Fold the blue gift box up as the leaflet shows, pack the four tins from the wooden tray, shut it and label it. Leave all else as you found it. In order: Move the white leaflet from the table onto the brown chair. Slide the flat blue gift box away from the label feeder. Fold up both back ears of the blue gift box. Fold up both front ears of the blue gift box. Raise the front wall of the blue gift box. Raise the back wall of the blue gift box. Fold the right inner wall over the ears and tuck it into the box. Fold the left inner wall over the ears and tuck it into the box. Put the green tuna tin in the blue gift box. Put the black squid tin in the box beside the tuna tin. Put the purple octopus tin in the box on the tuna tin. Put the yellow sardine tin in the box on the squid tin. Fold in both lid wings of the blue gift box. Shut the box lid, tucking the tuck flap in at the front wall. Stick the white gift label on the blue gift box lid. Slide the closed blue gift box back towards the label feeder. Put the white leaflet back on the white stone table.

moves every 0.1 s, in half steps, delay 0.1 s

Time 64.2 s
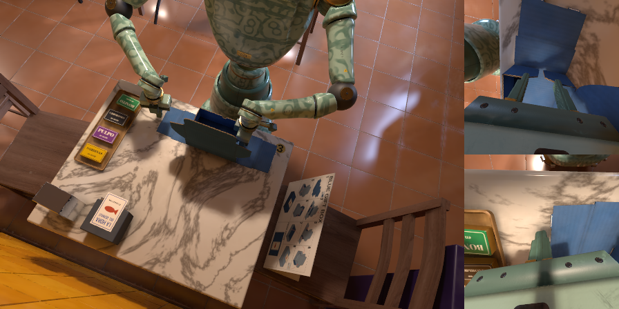C566 R445776409500600500599500489000e414699470 L530760373500600499463499407050e601693385

hold
hold
R504502492
R509504488
R512504486
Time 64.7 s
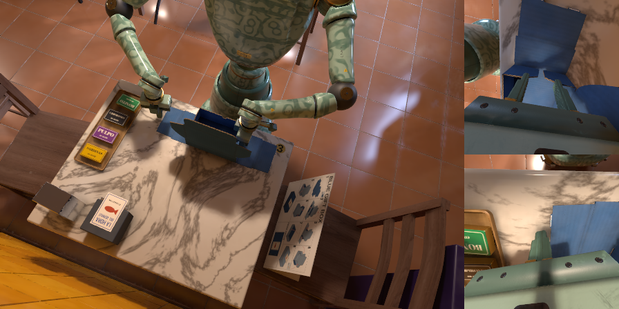C566 R446776408500600500599500489000e415699469 L530760373500600498463498407050e601693385

R513502487
R509498493
R508490494
R508474494
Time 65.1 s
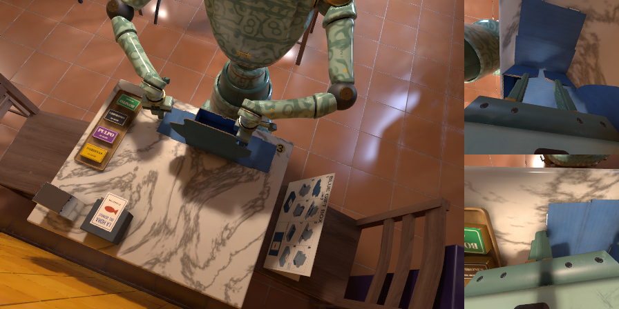C566 R447775407499600500599501489000e415699468 L529760373500600499463499407050e601693385

R511462494 L502514499503500500500
R515456493
R517454492
R517462492
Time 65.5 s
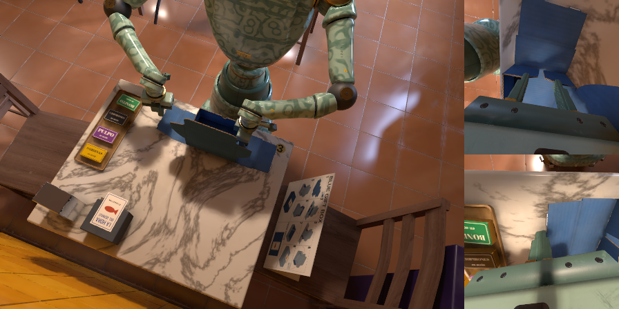C566 R449765406499600500599501489000e414696467 L529760373499600499464499407050e601693385

R512474493
R494498502
R472522509
R470550510
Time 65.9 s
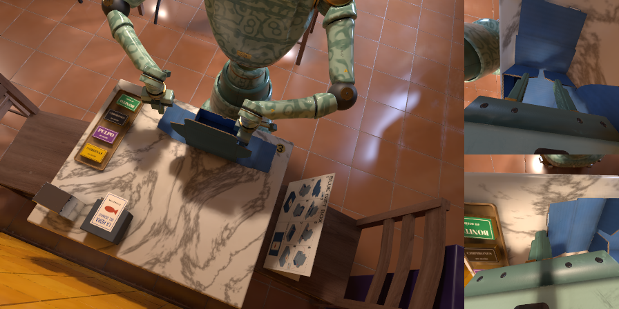C566 R447766407500600500599500489000e413695468 L529760373499600499464499407050e601693385

R482564506
R498552501
R508528497
R515510493
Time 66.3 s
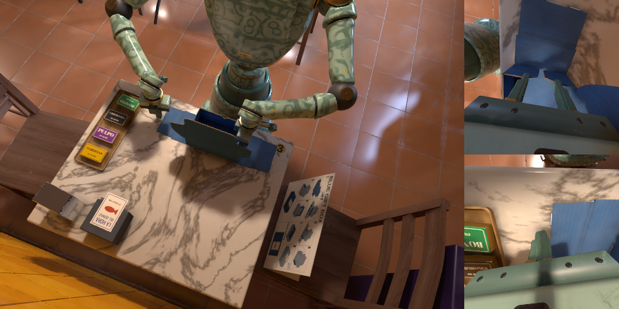C566 R445776408500600500599500489000e415699469 L529760373499600499464499407050e601693385

R518504491499500498500
R517500492493500485500
R512496493488500471500
R509494495486500463500
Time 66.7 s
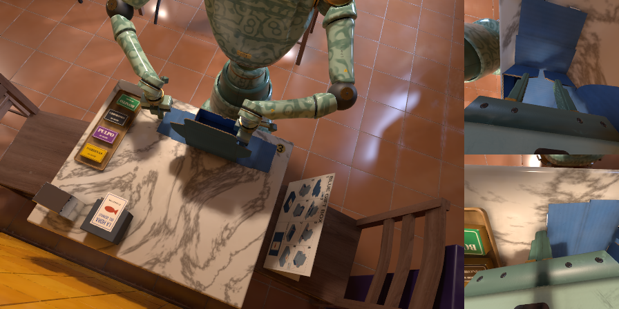C566 R447775407509600496599491489000e414700472 L529760373499600499464499407050e601693385

R509492495486500463500 L502514499502500499500
R509488495485504464500
R508484494487508464500
R508482494492510471500
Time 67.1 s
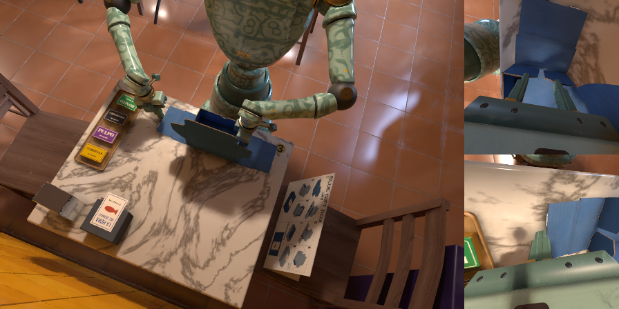C566 R448774407534593487593464488000e411699480 L530760373500600499464499407049e601693385

R509482495497512477500
R509482495500512480500
R511480494500512480500
R517472492501516482500
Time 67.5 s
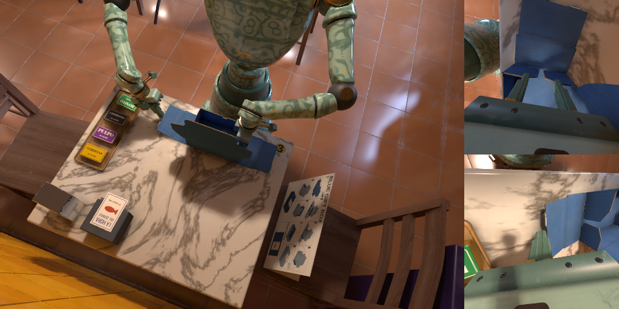C566 R449770406546587482585451481000e410699483 L530760373500600499464499407050e601693385

R523462490504518482516
R527460489505514484500
R527464489502510486525
R527468489499506488500
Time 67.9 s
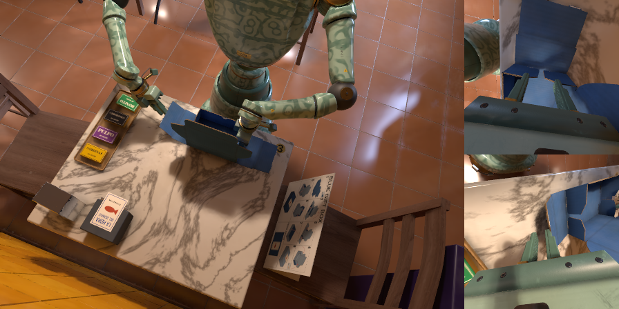C566 R453763405553582479577443471033e409697484 L530760373500600499464499407050e601693385

R529470488497502490500
R518482491
hold
R503500498
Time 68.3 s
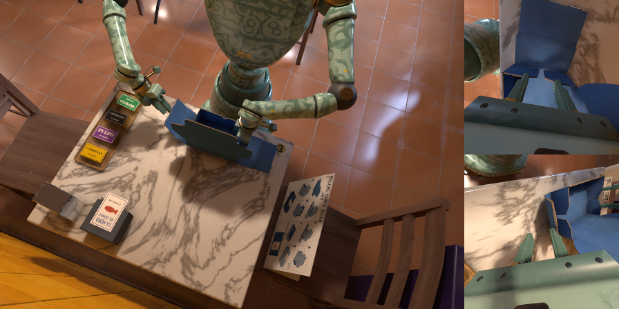C566 R457759403557579477574439471033e409697483 L530760373500600499464499407050e601693385

hold
R502500499500500500517
R512494496
R529484488500500500531
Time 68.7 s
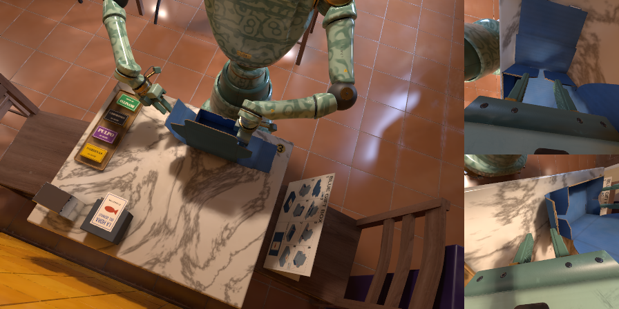C566 R457758403557579477574439471050e409697483 L530760373500600499464499407050e601693385

R544486481
R551496478500500500514
R554506478
R548514480502500499506
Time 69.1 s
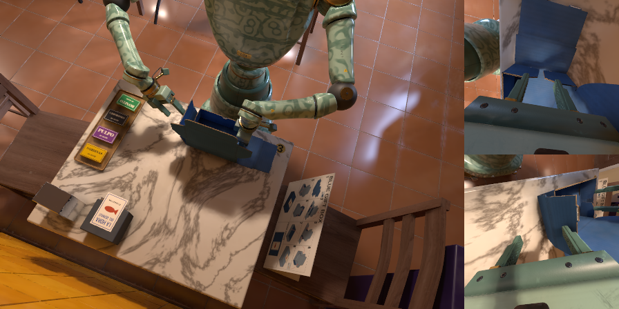C566 R469757398557579477573438472086e412699478 L530760373500600499464499407050e601693385

R541520484
R530518487500500500482
R529512488
R529504488501500502469
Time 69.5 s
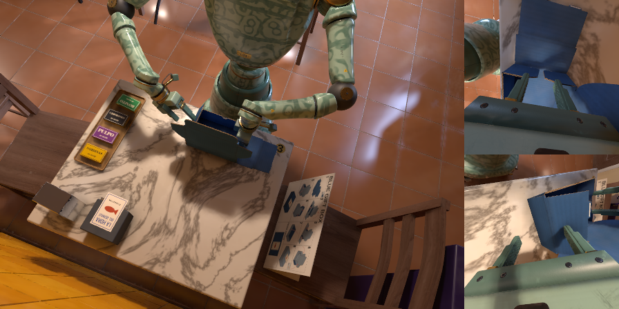C566 R475760396558578477573438471068e415703473 L530760373500600499464499407050e601693385

R535500486503500508500
R537502486507500515494
R535504486510500523500 L500516500
R531512488511500527500
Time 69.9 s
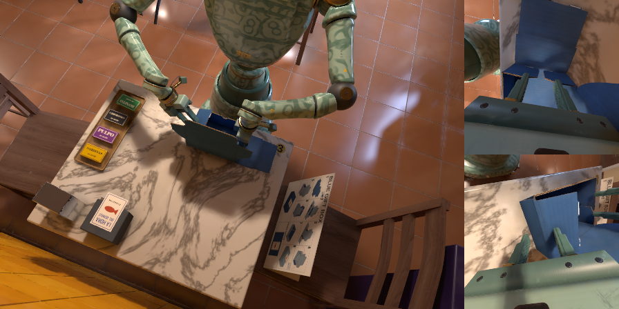C566 R481760394550585481579447469048e419703466 L529760373500600499464499407050e600693385

R521516491510500530500
R509520495510500530493
R500520497512500529500
R496520501512500529494
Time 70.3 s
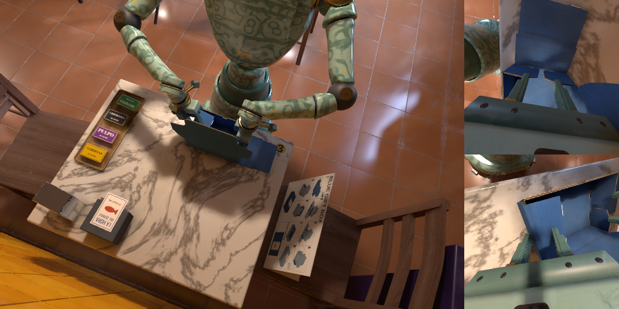C566 R484764392529595489589469465036e424702456 L529760373500600500464499407049e600693385

R496518501511500527500
R494518502511500527493
R493518501511500527500
R494518502511500524500
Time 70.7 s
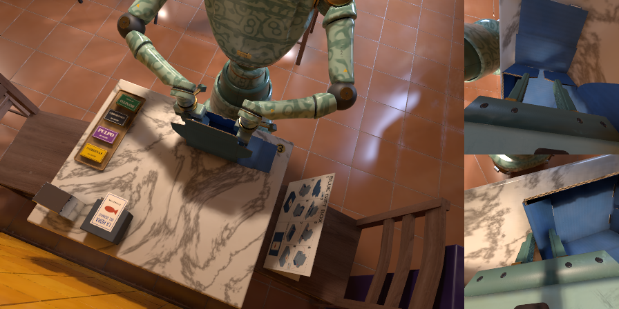C566 R483767393510599496593489464029e429700448 L529760373500600500464500407049e600693385

R494520502509500521500
R496524501508500517500
R498524501506500511500
R498516501504500505486
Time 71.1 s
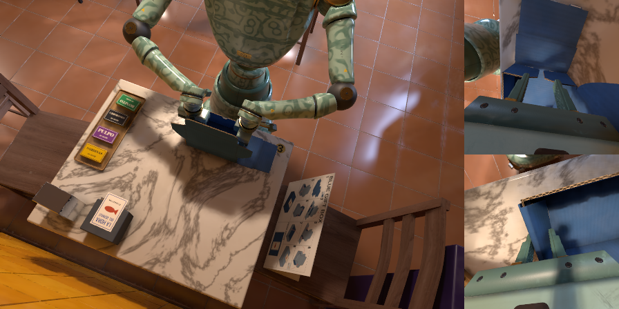C566 R482771393500600500593500464029e434700444 L529760373500600500464500407049e600693385

R494508502
R491500502500500500482
R490498503501502502500
R490498503
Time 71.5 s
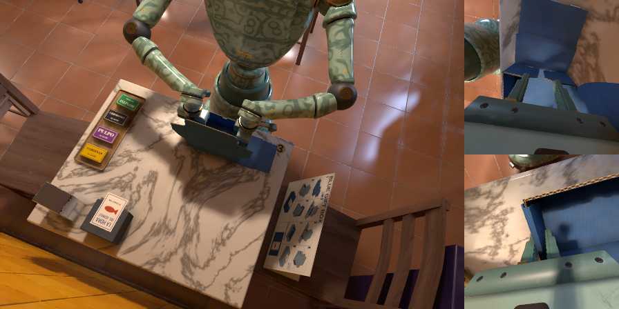C566 R481770394500600499593500464009e432700445 L529760373500600500463499407049e600693385

R494498502
hold
hold
R497506500
R499514498
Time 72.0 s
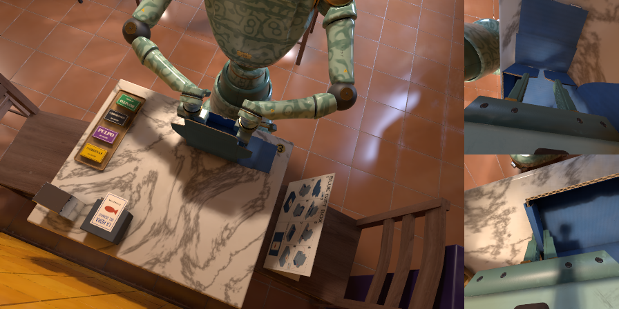C566 R481770394499600499593500464009e432700445 L529760373499600500463499407049e600693385

R499520498
R497524500
R497526500
R497524500502502499511
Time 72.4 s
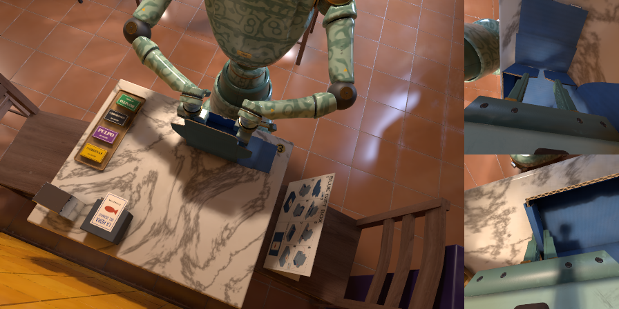C566 R481771394500600499593500464009e433700445 L529760373499600499463499407050e600693385

R497516500
R500496497 L503512500
R502454499 L503496500
R500432500 L506480498502498499494
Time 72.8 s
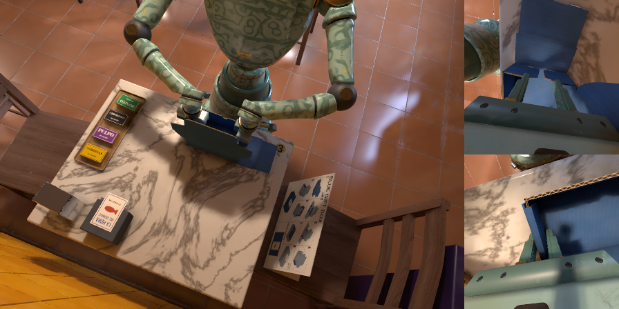C566 R481771394500600500593500464020e432699445 L529760373500600500464500407049e601693385

R500426500 L519472492500486500500
R501436502501500502480 L535476486500474500482
R504464502504500512500 L543488484500466500500
R504492499508500519500 L543498484500464500471
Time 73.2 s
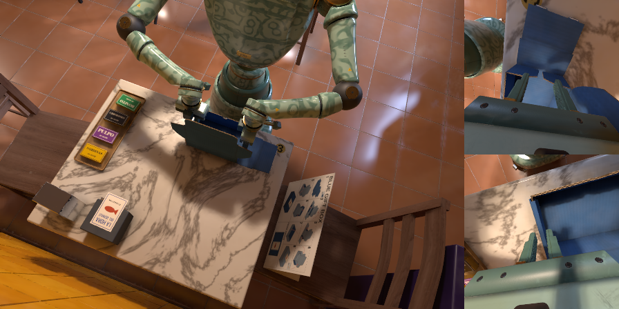C566 R480757394499600500593501463000e430692442 L535756371500600500476500403050e607689385

R503514498507500515500 L542504482502462499500
R503526498 L541504484502462499489
R501524502 L541506484500462500500
R500516503 L542508485500462500491
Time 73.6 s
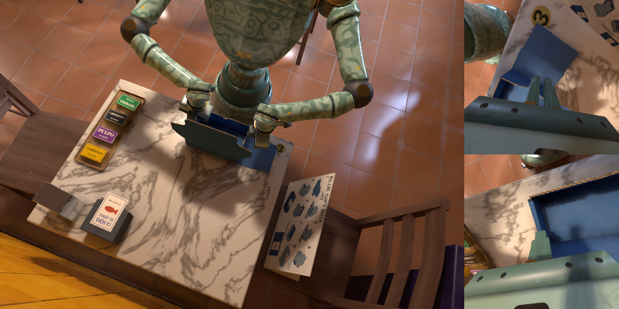C566 R481759393490599504593511464000e434692438 L544756368500600500504500400010e614688386

R500516503 L542510482500462500500
R500514503502500499540 L539508482500462500500
R503498500498500494540 L539508482499462498500
R509480498495500491540 L542510482500462497500
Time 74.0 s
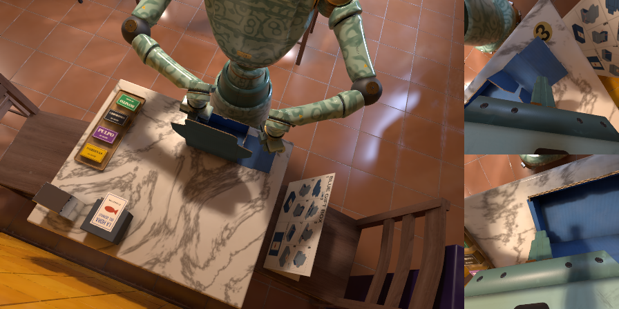C566 R482760393490599504593510464027e434692439 L553758364500600500532500405000e621688388

R528472491494500489540 L539512485502464499500
R542484485497500492540 L539516488500464500500
R531508488499500496514 L536524487500462500500
R512534496 L531530488500462500500
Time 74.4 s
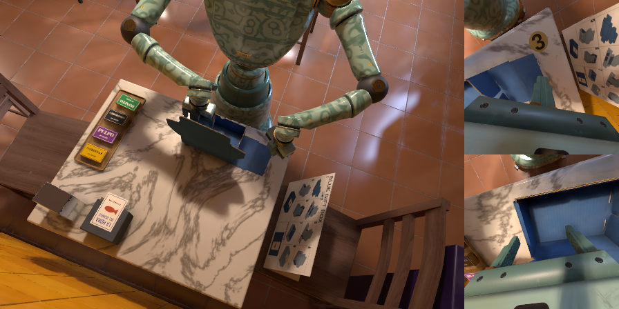C566 R488757391497600501593504463095e436692437 L562762361500600500559500419000e625688390

R500568500 L521534491500462500500
R498590501499500498493 L516540495500464500500
R499502498500500500500 L499502498500500500500
R500502490499500496500
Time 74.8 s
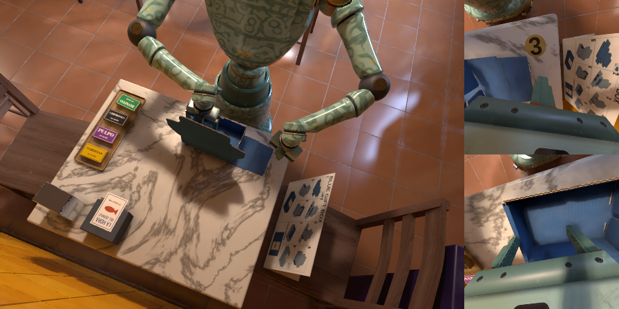C566 R488760390492600502593508463088e439694436 L565767360500600500573500431000e626690392

R501502494498500494506
hold
hold
L500498500
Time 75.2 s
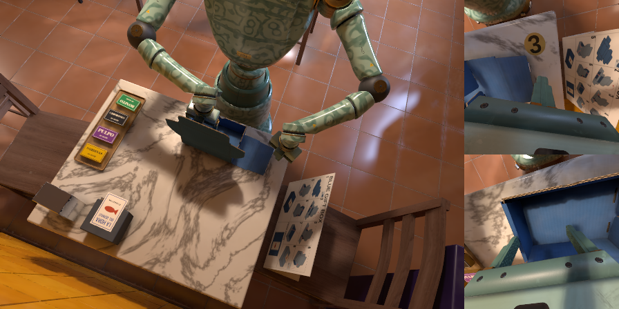C566 R488760389494600502593507463094e439693436 L565765360500600500570500429000e626689391

hold
R500496503499500498494 L497504500500498500500
R500484503 L495510496500496500500
R492478506498502494504 L492516493500494500500
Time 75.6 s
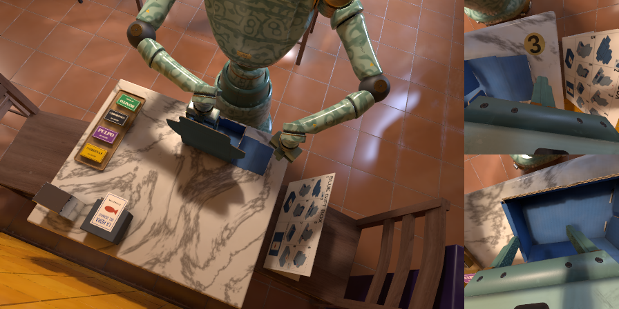C566 R488760390494600502593506463088e438693436 L564766359500600500571500429000e626689391

R483484513495506491500 L492518493500492500500
R481502515497508492500 L491518495500492500500
R489522509499504496500 L492518493500492500500
R500548503 L492520493500492500500
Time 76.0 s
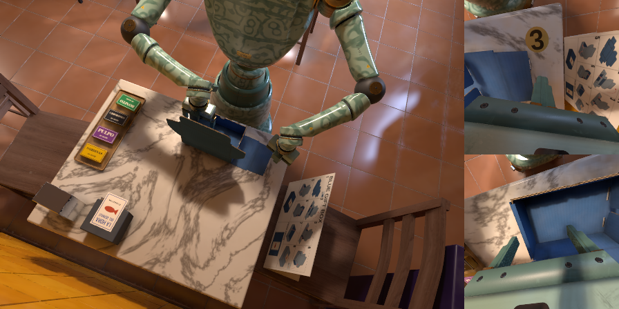C566 R485758392499600500592501460097e433694440 L562770358500600500574500433000e623692391

R502578499 L492520493500492500500
R503582500500500500491 L495518496
R504558499 L494518499500498500500
R506532498498500501490 L497514502
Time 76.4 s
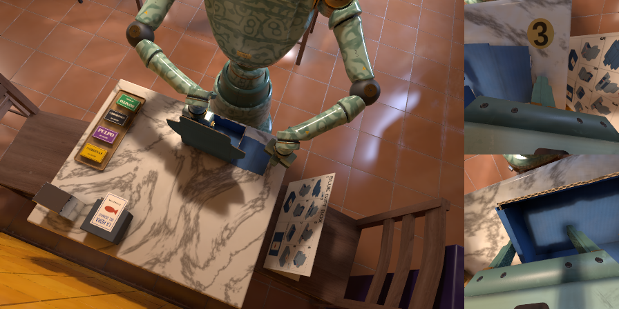C566 R486773392500600500592501460087e438701442 L561774356500600500577500437000e620694391

R506520498
R503514500
R503514500
L500502497
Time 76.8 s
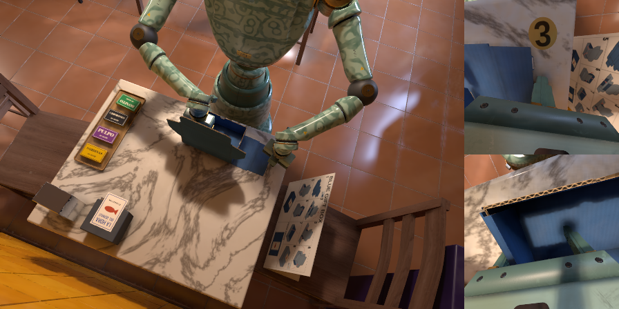C566 R486775391500600499592500460085e438702442 L561775357500600500577500437000e619694391

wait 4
L500500497
hold
hold
hold
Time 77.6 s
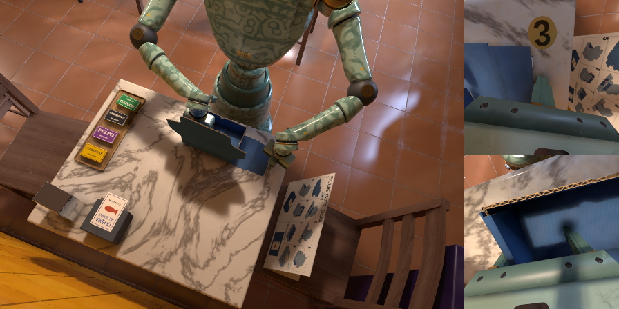C566 R486775391500600499592499460084e438702442 L561775357500600500577500437000e619695391

L494502499
L488502501
L487502503
L488500504
L490494503
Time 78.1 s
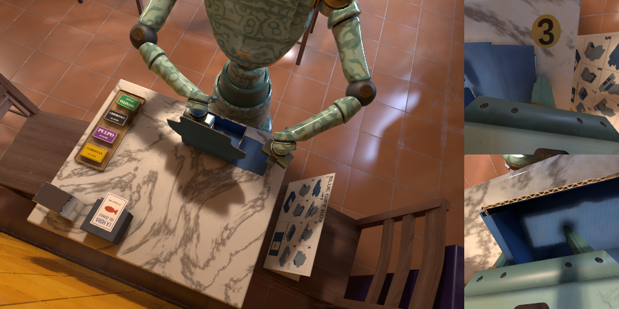C566 R486775391500600499592499460084e438702442 L559776357501600500578500437000e618695390

L491486505
L491474505
L488464504
L485458507
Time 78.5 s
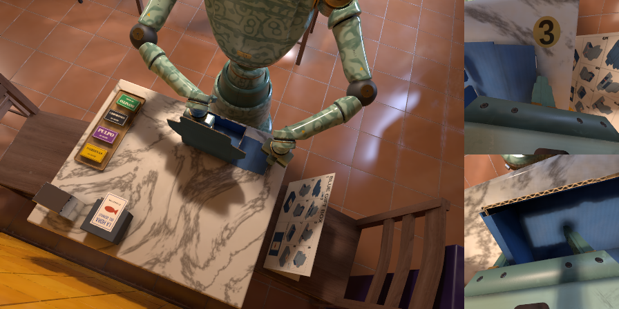C566 R486775391500600499592499460084e438702442 L559772357501600500578499437000e619693390

L483456508
L483464508
L486476505
L508500497
